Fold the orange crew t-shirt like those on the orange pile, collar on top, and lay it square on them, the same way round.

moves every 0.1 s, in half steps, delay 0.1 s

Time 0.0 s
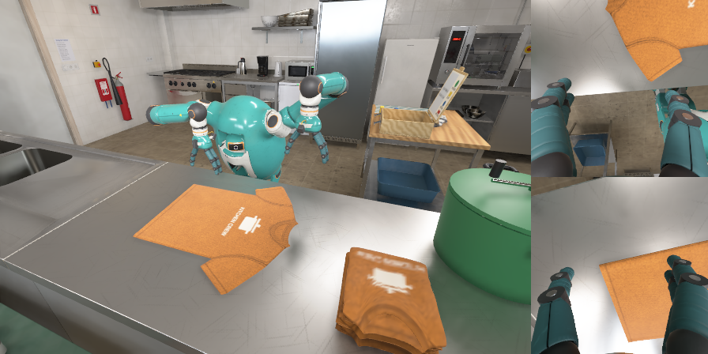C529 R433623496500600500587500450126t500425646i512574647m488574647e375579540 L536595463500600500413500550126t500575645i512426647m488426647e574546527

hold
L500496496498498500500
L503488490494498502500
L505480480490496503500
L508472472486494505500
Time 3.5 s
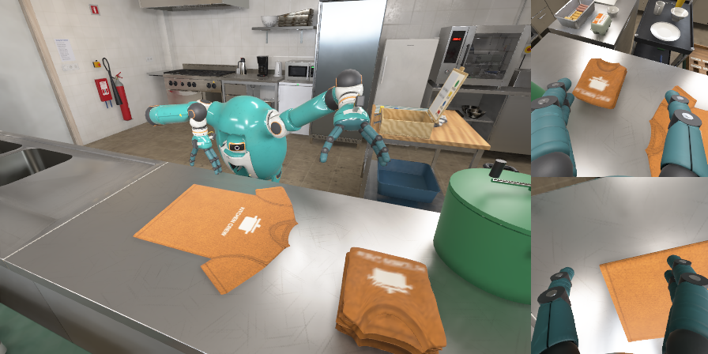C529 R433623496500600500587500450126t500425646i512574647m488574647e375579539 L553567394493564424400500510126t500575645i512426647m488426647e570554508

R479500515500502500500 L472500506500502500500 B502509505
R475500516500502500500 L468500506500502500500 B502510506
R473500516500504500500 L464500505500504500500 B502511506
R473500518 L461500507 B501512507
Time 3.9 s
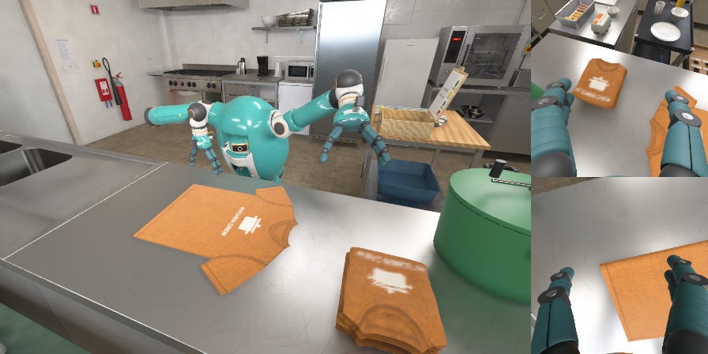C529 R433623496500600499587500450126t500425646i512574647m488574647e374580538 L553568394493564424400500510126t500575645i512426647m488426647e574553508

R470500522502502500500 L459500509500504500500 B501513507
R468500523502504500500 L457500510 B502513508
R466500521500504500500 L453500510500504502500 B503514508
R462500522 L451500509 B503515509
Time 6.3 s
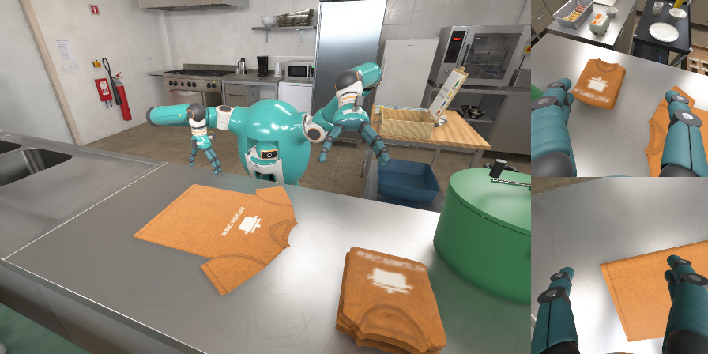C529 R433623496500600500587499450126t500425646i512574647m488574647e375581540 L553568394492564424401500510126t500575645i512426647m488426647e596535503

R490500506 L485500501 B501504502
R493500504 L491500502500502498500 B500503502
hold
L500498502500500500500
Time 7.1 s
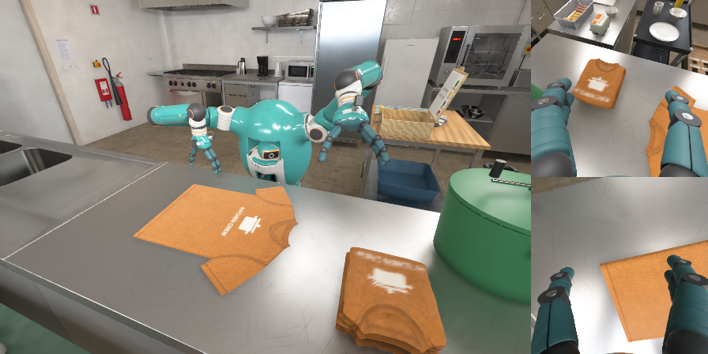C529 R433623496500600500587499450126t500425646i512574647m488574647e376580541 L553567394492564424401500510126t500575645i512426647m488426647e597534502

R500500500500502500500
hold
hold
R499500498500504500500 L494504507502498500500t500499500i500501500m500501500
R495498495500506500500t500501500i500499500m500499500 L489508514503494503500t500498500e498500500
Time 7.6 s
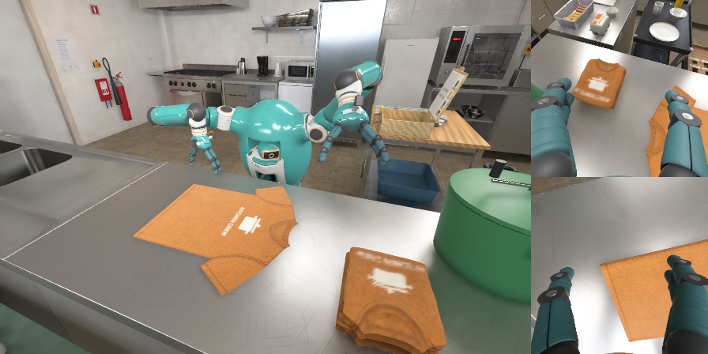C529 R433623496500600500586499450126t500425646i512574647m488574647e376580541 L553567394492564424401500510126t500575645i512426647m488426647e597534502

R492498492500510500500t500504501i500497501m500497501 L483512521505490503500t500496501i500503501m500503501e500502498
R490498489500514500500t500503500i500497500m500497500 L477516527509488506500t500497500i500503500m500503500e499502496
R489498485500518500500t500504501i500497501m500497501 L472520532511484507500t500496501i500504501m500504501e497502493
R487500485500520500500t500511503i500492502m500492502 L469526538513482507500t500490503i500508502m500508502e496504489
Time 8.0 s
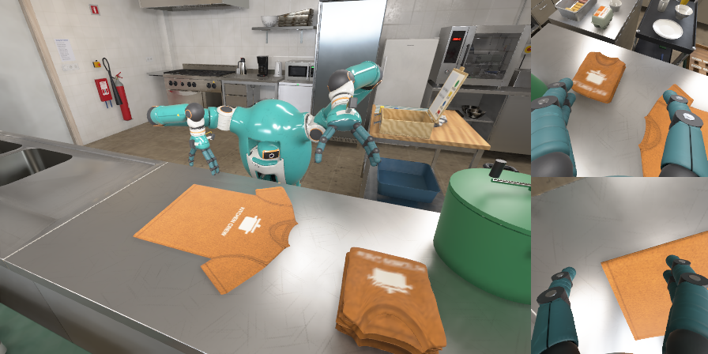C529 R431622495500600500582499443126t500428646i512571647m488571647e375580541 L550570399495567426400497503126t500572646i512429647m488429647e596534502

R486500482500524500500t500503499i500497499m500497499 L466530541514478509500t500497500i500502500m500502500e493504486
R484500480500526500500 L463532545514476509500t500495501i500504501m500504501e487506485
R484500480500526500500t500499497i500500498m500500498 L463534545516476510500t500503498i500499499m500499499e486506482
R486502482500526500500t500502499i500497499m500497499 L463536543516476510500t500500498i500501498m500501498e485508478
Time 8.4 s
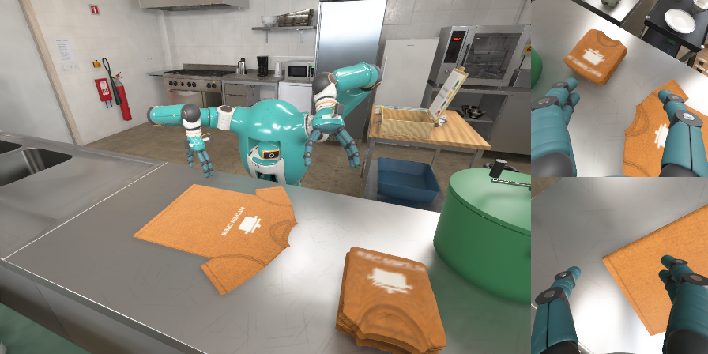C529 R428622491501600500571500429115t500434646i512566647m488566647e376580541 L542576408502574433401491487115t500565647i512434648m488434648e594535499

R486500482500528502500t500504500i500495500m500495500 L466538541516476510500t500499498e485508478
R488504483500528500500t500504500i500495500m500495500 L468542540516476510500t500497499i500506499m500506499e485512476
R488504483500528500500t500504500i500495500m500495500 L469540538516476510500t500496500i500505500m500505500e486514474
R487506485500528500500i500495500m500495500 L471540536516476510500i500505500m500505500e486518472
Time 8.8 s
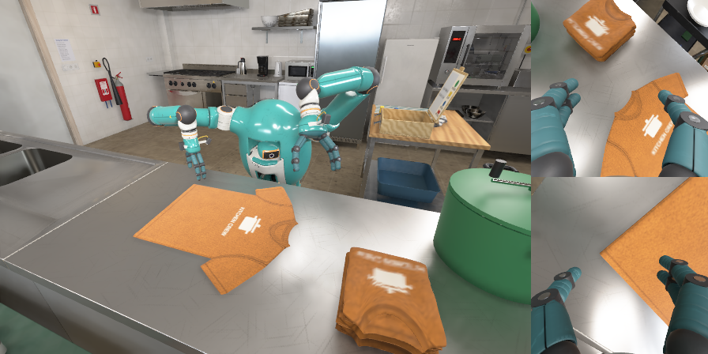C529 R425622487500600500555500416108t500437645i512562647m488562647e376580540 L535585418508582444406487467111t500564645i512436646m488436646e591537494

R487506485500526500500t500502500i500495500m500495500 L471542534516476510500t500497500i500505500m500505500e486520472
R489506487500526500500t500506500i500495500m500495500 L474544533516476512500t500494500i500505500m500505500e486520472
R489506487500528502500t500503500i500495500m500495500 L477546529516476512500t500492500i500505500m500505500e488518474
R491508488500528502500t500506500i500495500m500495500 L479546528516476510500t500494500i500506500m500506500e488520474
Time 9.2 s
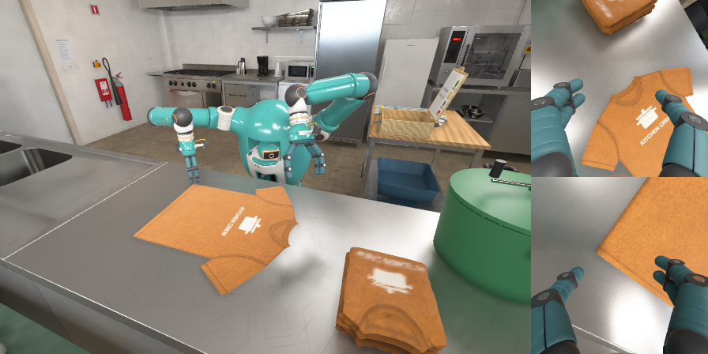C529 R422624483501600500536500407098t500441645i512556646m488556646e376581540 L529594426511589456416485449100t500560646i512443646m488443646e588541488

R491510488500528500500t500502500i500495500m500495500 L480548526516476510500t500493500i500506500m500506500e485518478
R491510488500526500500t500506500i500494500m500494500 L480548524516476510500t500496500i500506500m500506500e486516480
R492510490500526500500i500498500m500498500 L482548523516476510500t500494500i500506500m500506500e490522479
R494512490498528500500t500506500i500494500m500494500 L485550521516476512500t500499500i500505500m500505500e495528476
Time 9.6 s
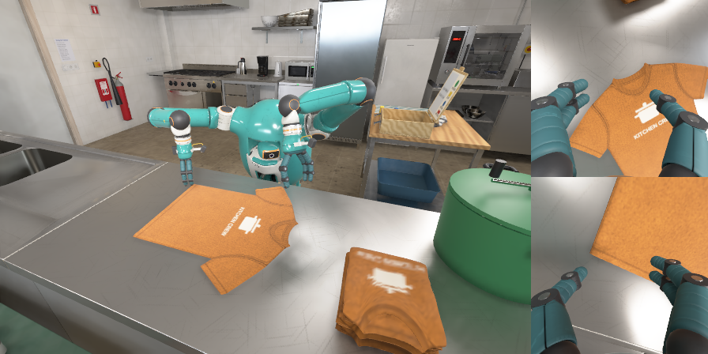C529 R420626481500600500515500401087t500446645i512550646m488550646e376581539 L524605432511594469428486432085t500551646i512450646m488450646e585545483

R494514492500528500500t500501500i500496500m500496500 L488552518516476512500t500490500i500511500m500511500e497530477
R494512492500526500500t500506500i500495500m500495500 L488552516516476510500t500497500i500505500m500505500e499528479
R496516493500526500500t500508500i500495500m500495500 L488556516516476510500t500501500i500502500m500502500e498528481
R494514492500526500500t500504500 L491554514516476510500t500496500i500505500m500505500e500528484
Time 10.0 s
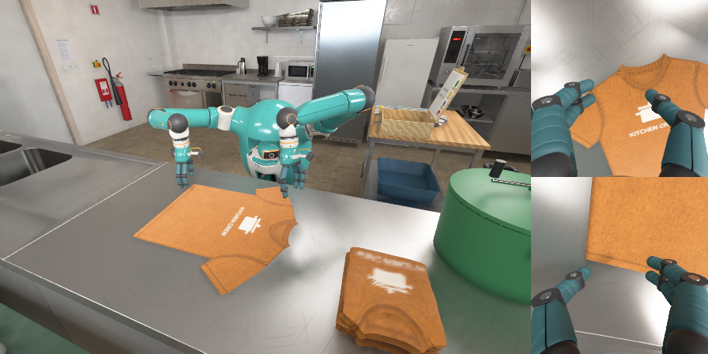C529 R419629479500600500494500400077t500451645i512545646m488545646e376582539 L521616437509598482443490418069t500545646i512458646m488458646e584551478

R495514495500524500500t500499500 L493550511514478509500t500499500i500503500m500503500e499524485
R497512495500522500500t500504500i500495500m500495500 L496544507512482509500t500496500i500504500m500504500e503522488
R499512496500518500500i500495500m500495500 L497538505510484509500t500495500e504518491
R499512498500516500500i500495500m500495500 L499534504509486506500i500503500m500503500e502516492
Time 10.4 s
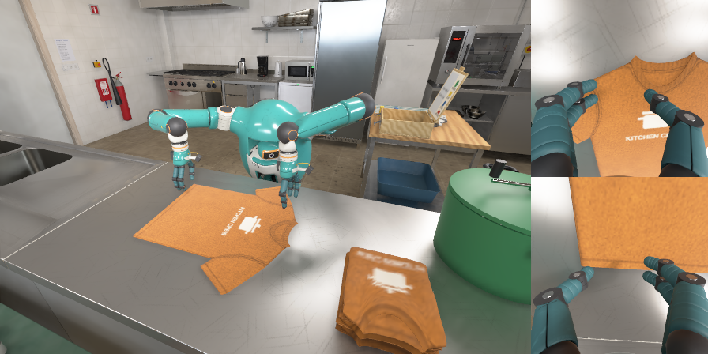C529 R418631477500600500476500403069t500455645i512541646m488541646e376583538 L520627440504600494458496409065t500544646i512461646m488461646e584556475

R499506498500512500500t500505500 L500522502505490503500t500495500i500502500m500502500e501508496
R498506500500508500500t500505500i500496500m500496500 L500518502503494503500t500495499i500504500m500504500e501508496
Rt500503500i500499500m500499500 L498508501501496502500t500491498i500508499m500508499
Lt500499500i500500501m500500501
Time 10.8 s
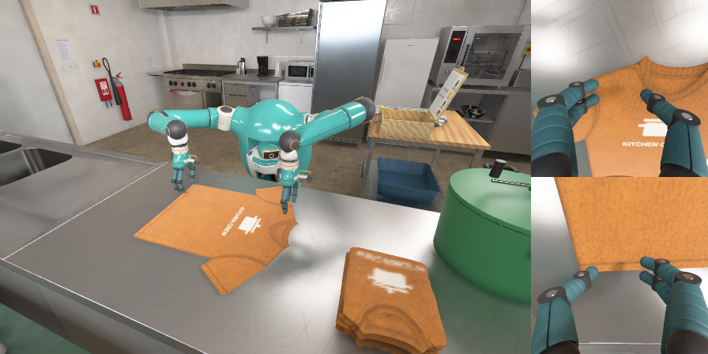C529 R417633477500600500467500406057t500462645i512536646m488536646e377584538 L519633440500600499466499406057t500538646i512464646m488464646e584559474

Ri500501500m500501500 Li500498500m500498500
Lt500504501
Li500498500m500498500 E498499
E481495
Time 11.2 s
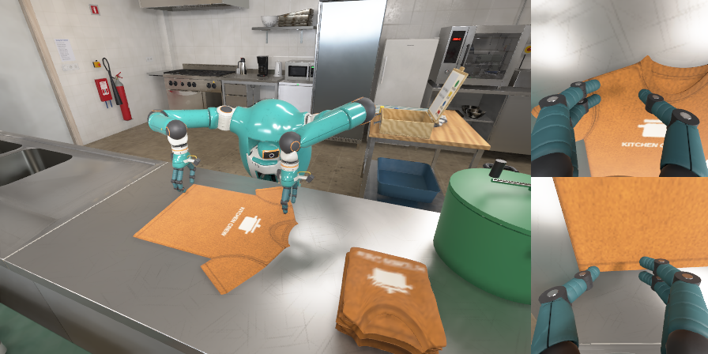C529 R417633477500600500466500406056t500463645i512536646m488536646e376584538 L519634441500600500467500406054t500536645i512465647m488465647e584559474

E452487
E420479
E400474
E398473
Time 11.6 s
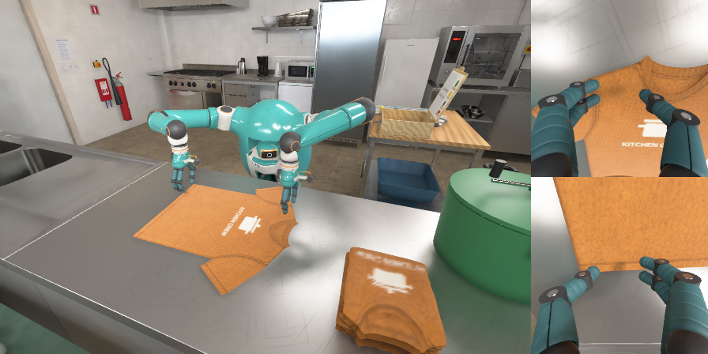C529 R417633477500600500467500406056t500463645i512536646m488536646e376584538 L519634441500600500467500406056t500537646i512464647m488464647e584559474

E418478
E450487
hold
hold
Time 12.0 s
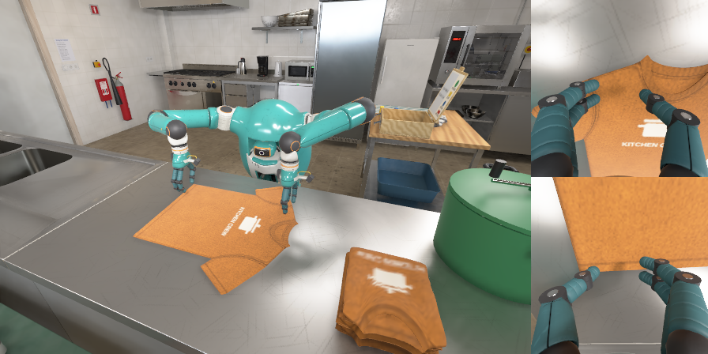C529 R417633477500600500467500406056t500463645i512536646m488536646e376584538 L519633441500600500467500406056t500537646i512464647m488464647e584559474

hold
hold
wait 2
L500492500
L501482497
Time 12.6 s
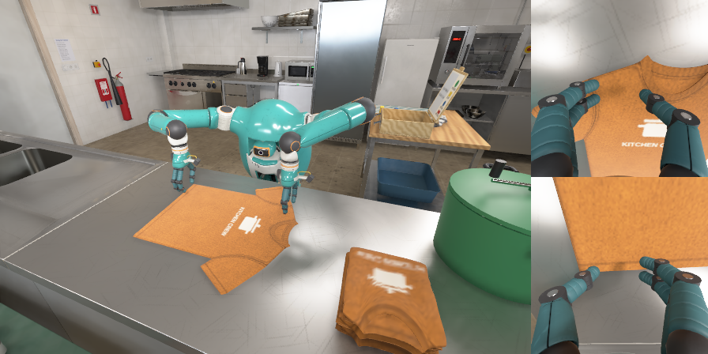C529 R417633477500600500467500406056t500463645i512536646m488536646e376584538 L519634441500600500467500406056t500537646i512464647m488464647e584559474

L501476497
L499474498
L499474498
L500480500
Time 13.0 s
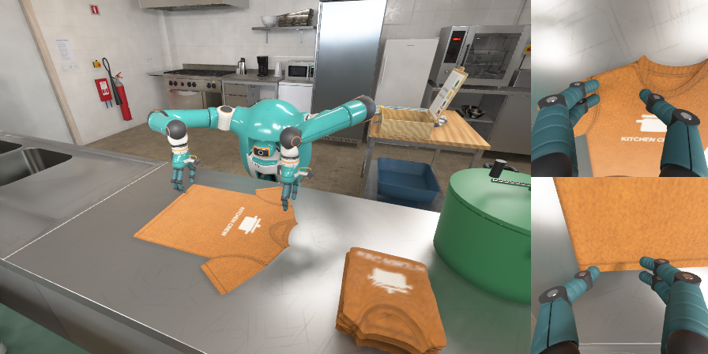C529 R417633477500600500467500406056t500463645i512536646m488536646e376584538 L519629440500600500467500406056t500537646i512464647m488464647e584557475

L500488500
hold
hold
hold
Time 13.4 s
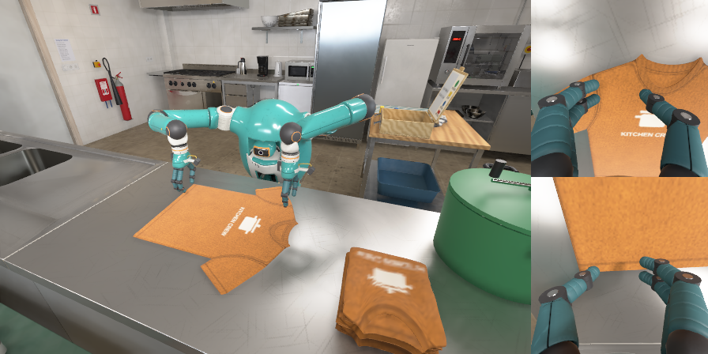C529 R417633477500600500467500406056t500463645i512536646m488536646e376584538 L519626440500600500467500406056t500537646i512464647m488464647e584556475

hold
L504498499
L507496495498498501500
L510492492
L514488491497496503500
L517484490495492504500e517488513
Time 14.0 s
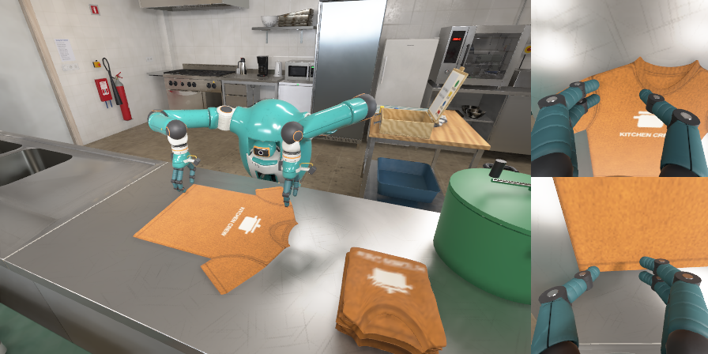C529 R417633477500600500467500406056t500463645i512536646m488536646e376584538 L520625439500600499467499405056t500537646i512464647m488464647e585556476

L524482489492492503500e519484517
L527480486493492505500e524486519
L531478485493490505500e528488520
L533474484492488507500e531486523
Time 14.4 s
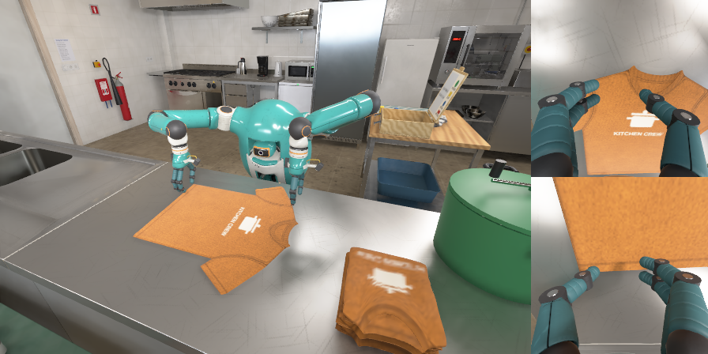C529 R417634477500600500467500406056t500463645i512536646m488536646e376584538 L525621436497600494473493404056t500537646i512464647m488464647e590553479

L535474485492486507500e535486526
L540476486493486509500e537490527
L540476486491486512500e543494531
L541476490492486513500e546498533
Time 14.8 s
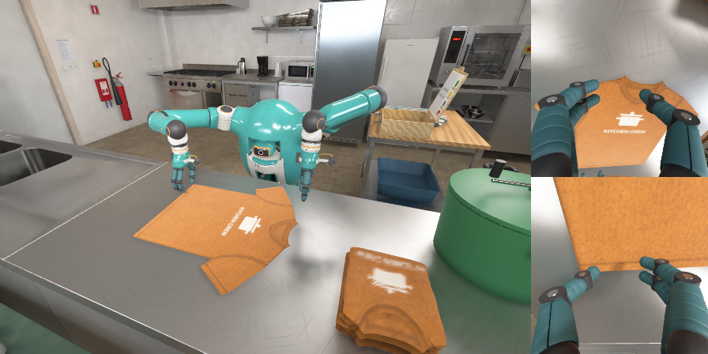C529 R417633477500600500467500406056t500463645i512536646m488536646e376584538 L533615433492599487484486402056t500537646i512464647m488464647e598551485

L541478490493484515500e546502533
L540480492493484517500e548506534
L536486494494484519500e547512532
L530488496495486523500e549520529
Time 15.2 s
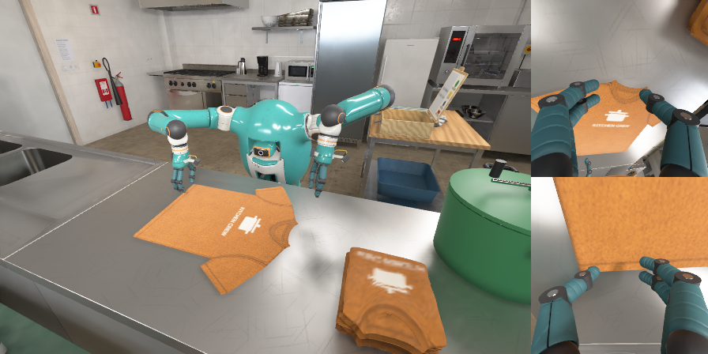C529 R417633477500600500467500406056t500463645i512536646m488536646e376584538 L542611430482596480497479402056t500537646i512464647m488464647e608551492

L527494497498488524500e547528526
L519500500499488526500e544534522
L509504501499488528500e542542517
L497506503502492529500e538548512
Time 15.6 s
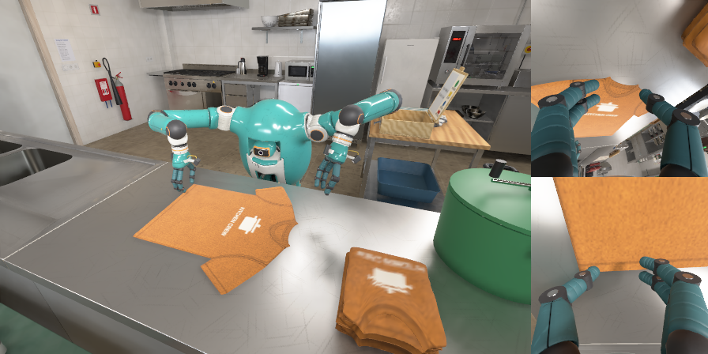C529 R417633477500600500467500406056t500463645i512536646m488536646e376584538 L547609429466591475511478403056t500537646i512464647m488464647e618557498

L485510505504496530500
L474512509505498532500
L462512512505500532500e525562493
L452512513507502531500e516560486
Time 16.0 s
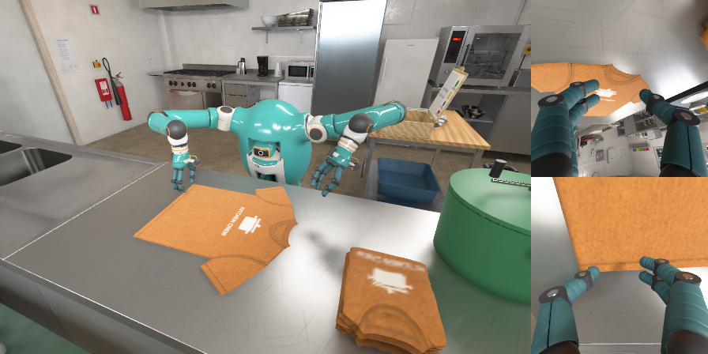C529 R417633477500600500467500406056t500463645i512536646m488536646e376584538 L543611431447581476520484403056t500537646i512464647m488464647e626569499

L436512518510506533500e506562476
L435514521509510526500
L440514522509512518500
L443514520508514510500e482542462
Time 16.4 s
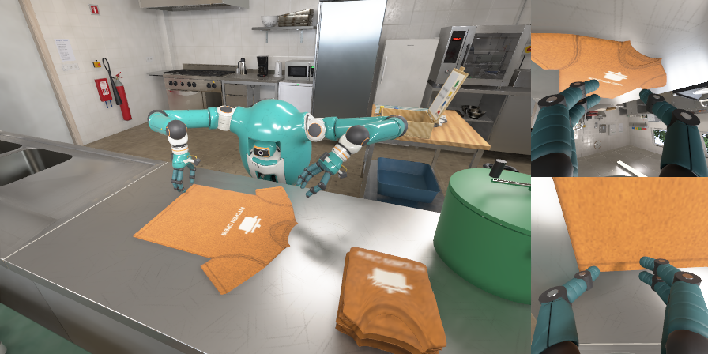C529 R417634477500600500467500406056t500463645i512536646m488536646e376584538 L531613435430569483518495402056t500537646i512464647m488464647e627582494

L450520520507516502500e478530461
L458526519504518494500e473528461
L468530518504520488500e468526458
L477528513504520482500e464512458
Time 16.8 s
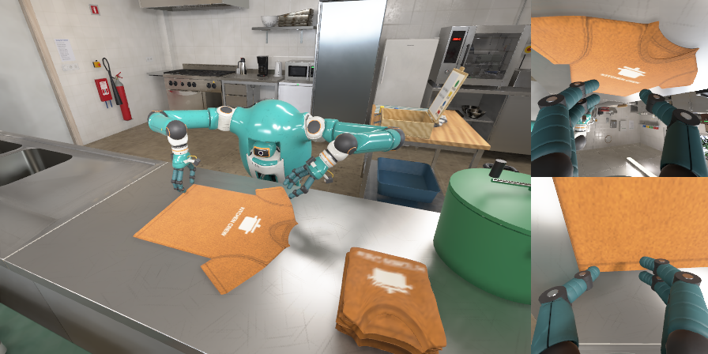C529 R417634477500600500467500406056t500463645i512536646m488536646e376584538 L520618440427568496507501400056t500537646i512464647m488464647e622590485

L484534510502520476500e459506457
R500500500 L487528507499518473500e461500461
L491524505498518471500e459494462
L495520504496518472500e458490464
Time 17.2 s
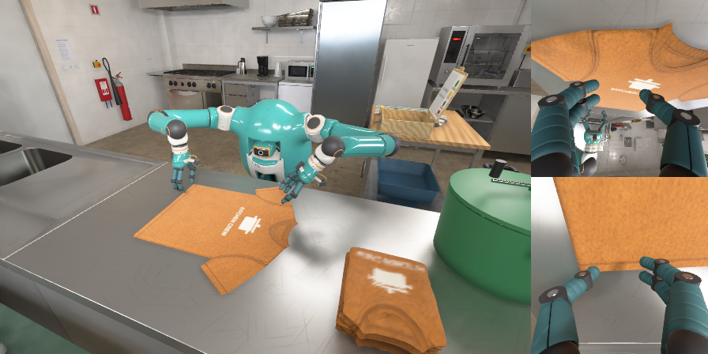C529 R417633477500600500467500406056t500463645i512536646m488536646e376584538 L516624443440580507492502400056t500537646i512464647m488464647e614592476

L496516501494516470500e459486468
L499512498494514470500e460482472
L501508497494512472500e461484474
L501504497494512472500e462482475
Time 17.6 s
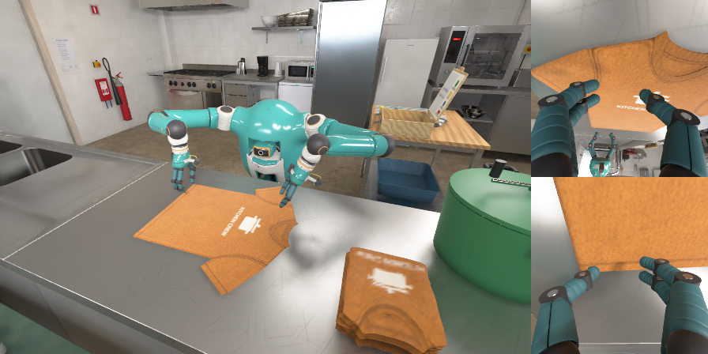C529 R417633477500600500467500406056t500463645i512536646m488536646e376584538 L516628443460591510480501402056t500537646i512464647m488464647e605589469

L503500497492510473500
L504494494491510476500e469478484
L506496494492508477500
L506494494493506479500e475478490
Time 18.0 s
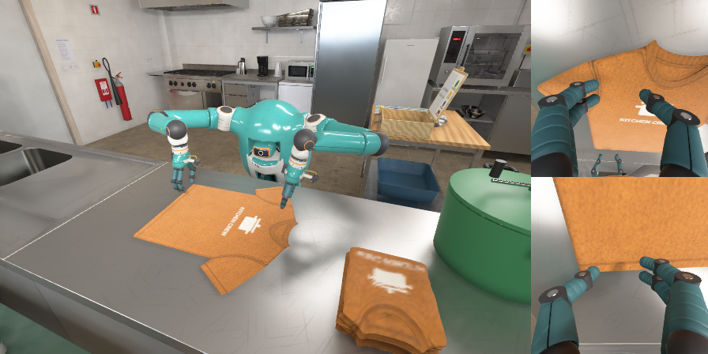C529 R417633477500600500467500406056t500463645i512536646m488536646e376584538 L517629442480598507472501404056t500537646i512464647m488464647e597585465

L504492494494506483500e476476492
L504490494495504485500e478480493
L504494494495502487500e481484494
L502494495496502489500
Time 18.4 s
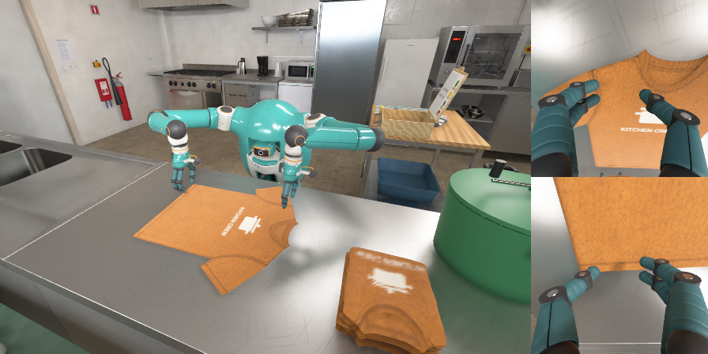C529 R417633477500600500467500406056t500463645i512536646m488536646e376584538 L519627440494600503468500405056t500537646i512464647m488464647e592580463

L503494497497502492500
L502496499499502496500
L502498499
L500500500499500498500
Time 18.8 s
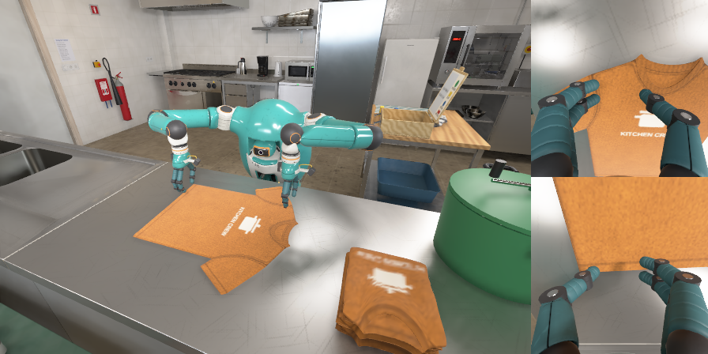C529 R417634477500600500467500406056t500463645i512536646m488536646e376584538 L519626439500600500466500406056t500537646i512464647m488464647e590579462

hold
hold
R500502500 L500504500
R502508499 L498518501
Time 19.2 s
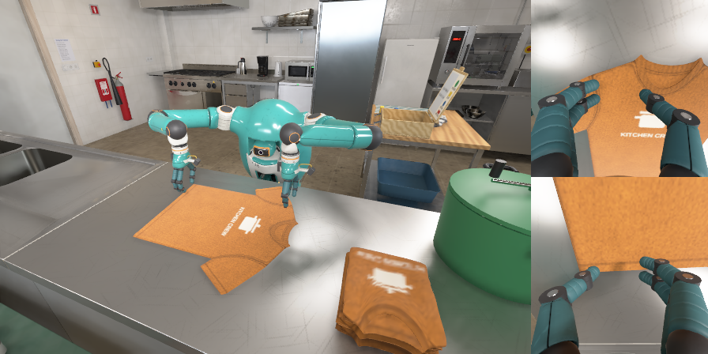C529 R417633477500600500467500406056t500463645i512536646m488536646e376584538 L519626439500600500466500406056t500537646i512464647m488464647e589579462

R503516497 L497532503
R503518497 L497536503
R501516497 L497534503
R502514499 L499528503
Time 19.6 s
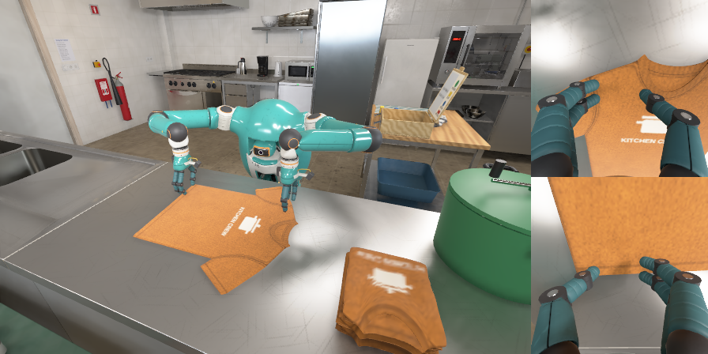C529 R418636476500600500466500406056t500463645i512536646m488536646e377585538 L519632440500600500466500406056t500537646i512464647m488464647e590581462

R502512499 L498522501
R502510499 L498520501
R500508500 L500518500
R500508500 L500514500
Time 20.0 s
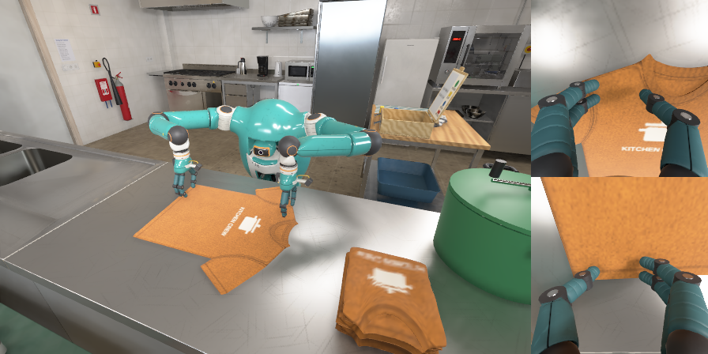C529 R418639476500600500466500406056t500463645i512536646m488536646e377586538 L518637440500600500466500406056t500537646i512464647m488464647e590583461

R500506500 L500512500
R500504500 L500510500
R500504500 L500508500
L500506500
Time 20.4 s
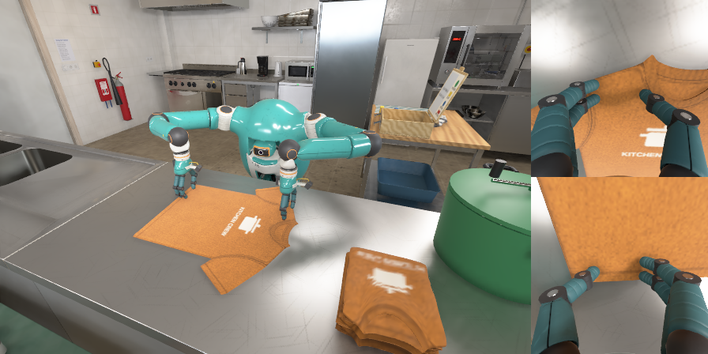C529 R418640476500600500467500406056t500463645i512536646m488536646e377587538 L518640440500600500466500406056t500537646i512464647m488464647e590585461

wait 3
R500504500 L500504500
L500506500
R500504500 L500506500
hold
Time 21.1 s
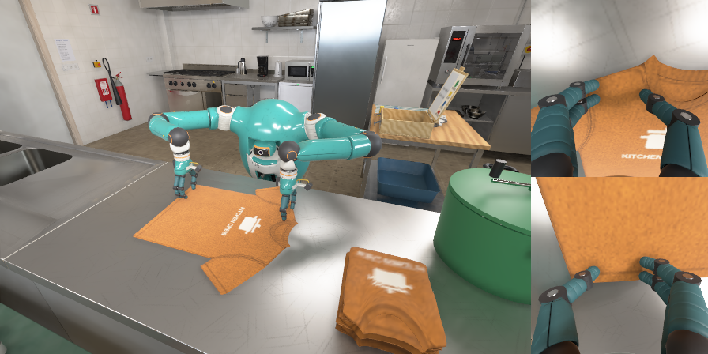C529 R418640476500600500466500406056t500463645i512536646m488536646e377587538 L518641440500600500466500406056t500537646i512464647m488464646e590585461

Rm500501501
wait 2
Rt500505500i500496500m500496500 Lt500495500i500504500m500504500
Rt500510498i500493499m500493499 Lt500490498i500507499m500507499
Rt500513498i500490499m500490499 Lt500487498i500510499m500510499
Rt500510498i500491499m500491499 Lt500489498i500509499m500510499
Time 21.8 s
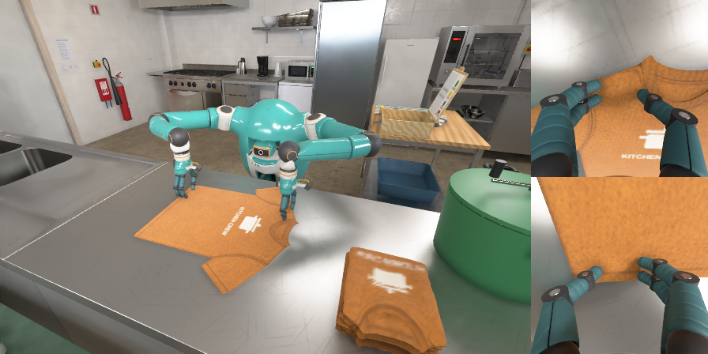C529 R418641476500600500466500406045t500469645i512532646m488532646e377587538 L518641440500600500466500406046t500531645i512468646m488468646e590585461

R500504500 Li500507499
Rt500502500i500496500m500496500 Lt500497500i500504500m500504500
Rt500499501i500499501m500499501 Lt500501501i500500501m500500501
Rt500495502i500503501m500503501 Lt500505501i500496501m500497501
Rt500493502i500505501m500505501 Lt500507502i500494501m500495502
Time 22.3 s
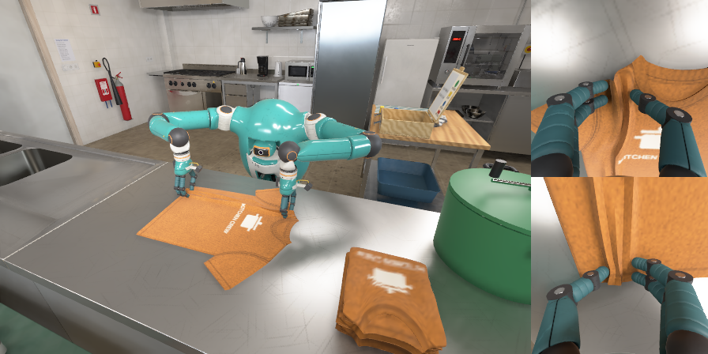C529 R418641476500600500467500406031t500476644i512525645m488525645e377587538 L518641440500600500466500406030t500523644i512476646m488476645e590585461

Rt500493501i500506501m500506501 Lt500507501i500494501m500494501
Rt500494501m500506501 Lt500506501i500494501m500494501
Ri500504501m500505501 Lt500505501m500494501
Rt500497501i500504501 Lm500495501
